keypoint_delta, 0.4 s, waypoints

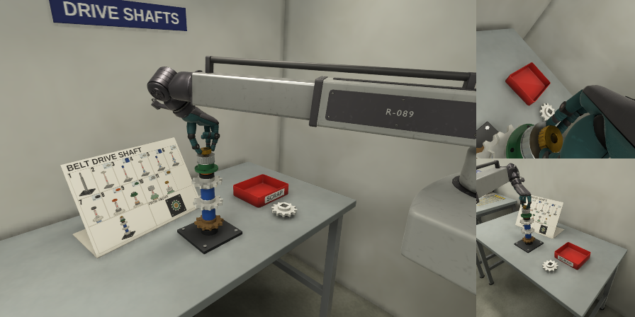R -105 256 833, 10 99 -7, 70 -2 72, 28, tips 15 26 122, 25 68 123, 6 70 122, -9 30 75, -17 31 65. Base. Camera 560, 0 33 94, 100 1 0

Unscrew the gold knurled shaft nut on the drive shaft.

R498500490535500518477501515t502522492i497485496m500490496r500499495l501499495 B500500500
